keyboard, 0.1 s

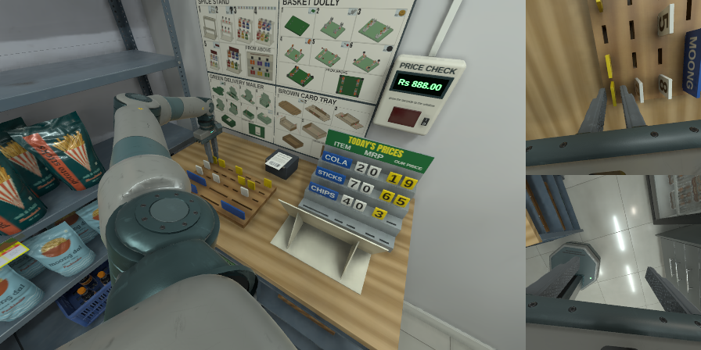R 552 288 -196, 0 100 0, 54 0 -84, 128. L -242 590 813, 0 100 0, -54 0 -84, 27. Base. Head 57 41. Camera 639, 0 65 76, 100 0 0

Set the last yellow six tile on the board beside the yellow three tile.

L> x25
